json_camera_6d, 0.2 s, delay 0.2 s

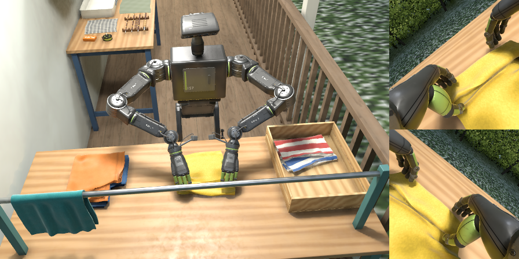R -35 242 1639, 17 78 60, 23 56 -80, 57, tips 15 11 125, 21 83 125, 4 83 125, -12 83 122, -28 85 109. L 136 231 1651, -10 80 60, 12 -59 80, 52, tips 15 -13 124, 21 -80 125, 4 -80 125, -12 -81 122, -28 -83 109. Base. Camera 2119, -3 -75 -66
{"right": {"position": [-0.035, 0.242, 1.639], "rotation": [0.958, -0.273, 0.088, 0.232, 0.556, -0.798], "gripper": 0.057, "thumb": [0.015, 0.011, 0.125], "index": [0.021, 0.083, 0.125], "middle": [0.004, 0.083, 0.125], "ring": [-0.012, 0.083, 0.122], "little": [-0.028, 0.085, 0.109]}, "left": {"position": [0.136, 0.231, 1.651], "rotation": [-0.987, -0.155, 0.038, 0.123, -0.586, 0.801], "gripper": 0.052, "thumb": [0.015, -0.013, 0.124], "index": [0.021, -0.080, 0.125], "middle": [0.004, -0.080, 0.125], "ring": [-0.012, -0.081, 0.122], "little": [-0.028, -0.083, 0.109]}, "base": [0.000, 0.000, 0.000]}

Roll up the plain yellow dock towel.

{"right": {"position": [-0.031, 0.225, 1.652], "rotation": [0.955, -0.288, 0.066, 0.253, 0.681, -0.687], "gripper": 0.057, "thumb": [0.015, 0.011, 0.125], "index": [0.021, 0.083, 0.125], "middle": [0.004, 0.083, 0.125], "ring": [-0.012, 0.083, 0.122], "little": [-0.028, 0.085, 0.109]}, "left": {"position": [0.129, 0.217, 1.663], "rotation": [-0.985, -0.173, 0.012, 0.133, -0.710, 0.692], "gripper": 0.052, "thumb": [0.015, -0.013, 0.124], "index": [0.021, -0.080, 0.125], "middle": [0.004, -0.081, 0.125], "ring": [-0.012, -0.081, 0.122], "little": [-0.028, -0.083, 0.109]}, "base": [0.000, 0.000, 0.001]}
